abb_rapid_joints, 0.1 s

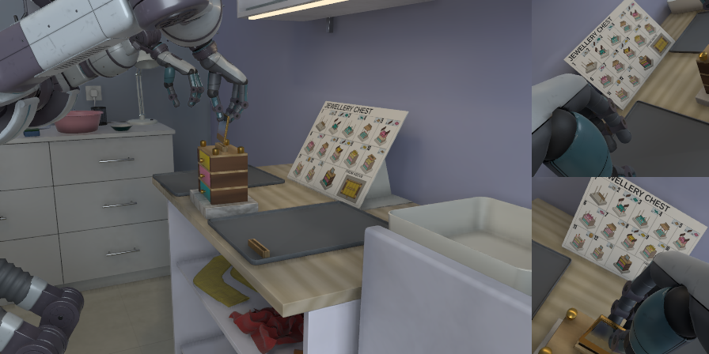R joints 150 31 -96 122 80 -74 83, 613 78 257, -10 7 -99, 97 25 -8, 0, tips 21 48 153, 34 69 154, 9 69 154. L joints 148 102 -86 137 90 -74 24, 501 412 269, 5 -1 -100, -97 23 -5, 28, tips 22 -34 153, 34 -83 155, 9 -82 154. Torso joints 291. Base. Camera 529 -1208 388, 15 96 -23, 99 -15 0
T_ROB_R: MoveAbsJ [149.6,31.0,-95.6,122.3,79.6,-73.7,82.9], vmax, fine, tool0;
T_ROB_R: g_MoveTo 0.3;
T_ROB_R: Set_thumb [21.4,48.3,152.7];
T_ROB_R: Set_index [33.7,69.3,154.3];
T_ROB_R: Set_middle [9.0,68.7,154.0];
T_ROB_L: MoveAbsJ [148.2,101.6,-85.8,136.9,90.4,-74.3,24.1], vmax, fine, tool0;
T_ROB_L: g_MoveTo 28.3;
T_ROB_L: Set_thumb [21.6,-33.7,152.8];
T_ROB_L: Set_index [34.1,-82.6,155.0];
T_ROB_L: Set_middle [8.7,-82.1,154.5];
Set_torso [290.9];
Set_base [0.0,0.0,0.0];

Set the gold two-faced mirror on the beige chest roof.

T_ROB_R: MoveAbsJ [149.6,31.0,-95.7,122.5,79.3,-74.0,83.6], vmax, fine, tool0;
T_ROB_R: g_MoveTo 0.0;
T_ROB_R: Set_thumb [24.3,70.0,144.2];
T_ROB_R: Set_index [31.6,58.9,150.5];
T_ROB_R: Set_middle [8.0,58.4,149.2];
T_ROB_L: g_MoveTo 28.4;
T_ROB_L: Set_thumb [21.7,-33.5,152.9];
T_ROB_L: Set_index [34.0,-82.7,155.0];
T_ROB_L: Set_middle [8.7,-82.0,154.5];
Set_base [0.0,-0.1,0.0];
